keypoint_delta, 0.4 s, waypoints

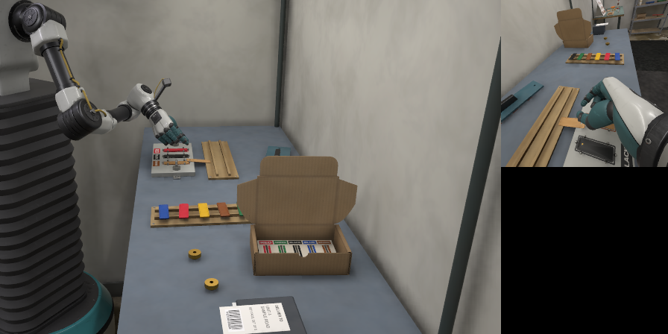R -201 559 1620, 70 71 8, 13 -2 -99, 3, tips 15 34 124, 16 60 124, 6 44 74, -10 40 65, -21 39 59. Base. Camera 652, 1 37 93, 100 -3 0

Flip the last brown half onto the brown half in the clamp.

R551503511446540509454538485t500491500i500508501m499500500r500501501l500500501 B500500500
